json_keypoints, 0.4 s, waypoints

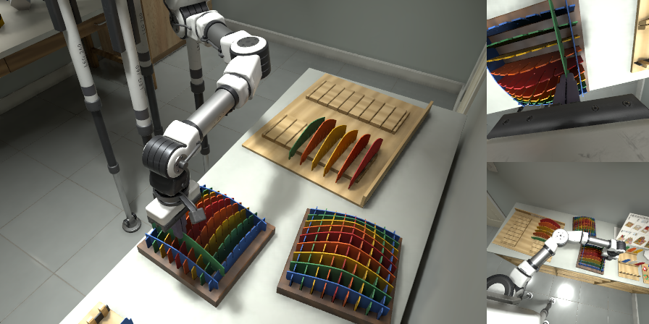R 591 -534 942, 1 0 -100, -7 -100 0, 1. Base. Camera 965 -888 1631, -37 62 -69, 85 52 1
{"arm": {"points": [590.5, -534.0, 1061.7, 592.0, -523.8, 941.6, 590.5, -544.5, 941.7]}, "base": [0.0, 0.0, 0.000]}

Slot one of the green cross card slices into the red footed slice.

{"arm": {"points": [590.2, -534.0, 1050.5, 591.8, -524.3, 930.5, 590.4, -544.3, 930.6]}, "base": [0.0, -0.1, 0.000]}
